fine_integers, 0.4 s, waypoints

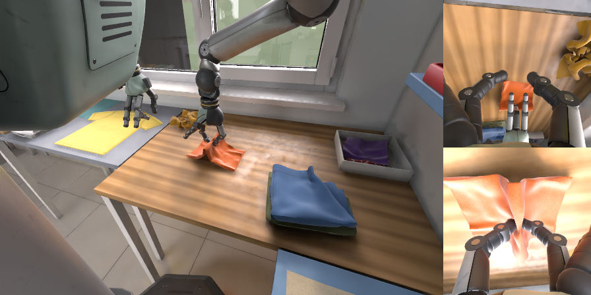R 467 -153 63, 3 2 -100, 35 94 3, 1, tips 0 -9 144, 23 103 128, 0 10 145, -23 102 130. L 522 84 160, 4 -12 -99, 95 -29 8, 28, tips 0 24 145, 23 -103 129, 0 -22 146, -23 -103 129. Base. Camera -160 -244 482, 81 8 -58, 6 -100 -5
46658,-15263,6339,5553,30674,363,79,0,-864,14357,2303,10339,12822,0,985,14543,-2303,10196,12976,52212,8393,15969,24274,17907,-565,2825,0,2396,14459,2303,-10264,12893,0,-2199,14624,-2303,-10258,12909,0,0,0

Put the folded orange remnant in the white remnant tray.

49479,-17423,19658,5979,29540,841,0,0,-315,14097,2303,10348,12812,0,106,14229,-2303,10464,12697,52215,8401,15964,24272,17907,-566,2793,0,2411,14454,2303,-10182,12890,0,-2147,14628,-2303,-10173,12907,1,0,-2
